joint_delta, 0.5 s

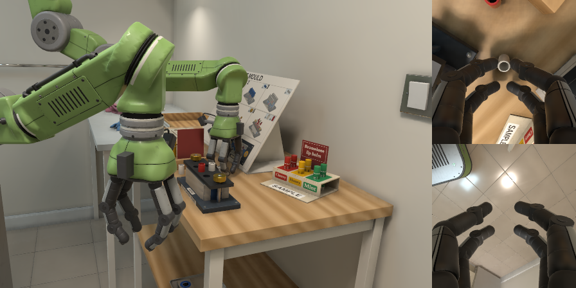R joints 11 20 -8 104 109 161 110, 494 -275 74, 0 0 -100, 98 -21 0, 28, tips 18 -22 147, 18 22 147, -18 22 147, -18 -22 147. L joints -1 10 44 40 142 114 27, 574 185 25, 0 0 -100, 46 89 0, 13, tips 18 14 147, 18 -15 147, -18 -13 146, -18 12 147. Torso joints 826. Base. Camera 649 -741 346, -11 96 -26, 99 12 4

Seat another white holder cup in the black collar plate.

R500500500500500500499501t500500500i500501500m500500500r500500500 L487482550502469552437487t500488494i500518491m500517492r500483492 B500500500
